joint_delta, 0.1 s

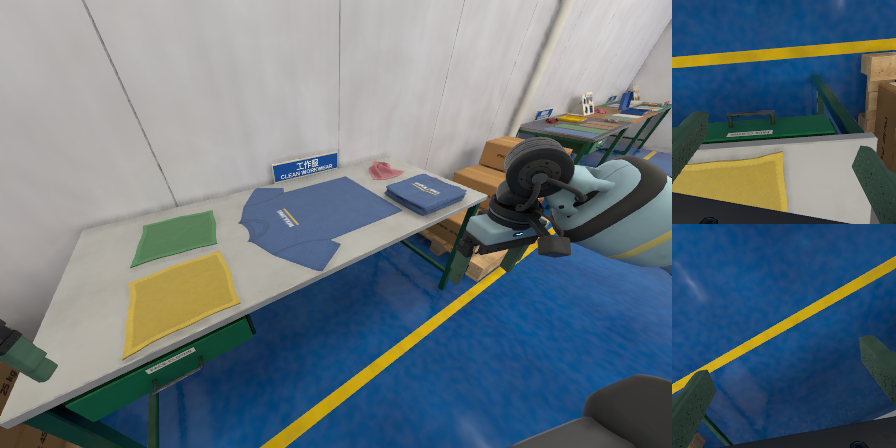R joints 87 71 -48 119 -87 111 -134, 396 -377 1061, 0 -1 -100, 0 100 -1, 110. L joints 93 72 -55 118 94 -108 46, 400 373 1059, 0 0 -100, 0 100 0, 110. Torso joints 455. Base. Head -15 35. Camera 169 -23 1387, 79 -21 -57, -26 -97 0

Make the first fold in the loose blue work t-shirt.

R500500500497499499497500 L501497500499499498501500 B523472511
